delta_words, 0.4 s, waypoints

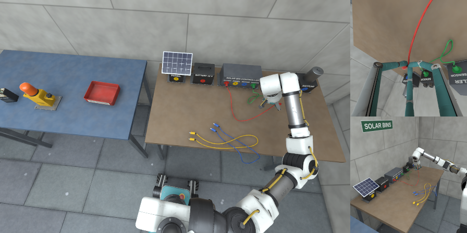R 588 811 459, 58 81 12, -19 0 98, 2, tips 0 -10 198, 3 4 197, -4 7 198. Base. Camera 947, -1 91 42, 100 1 0

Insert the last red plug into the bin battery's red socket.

R left 106 up 15 away 28 ccw 21 open 23t500522492i479486489m523481486 B500500500
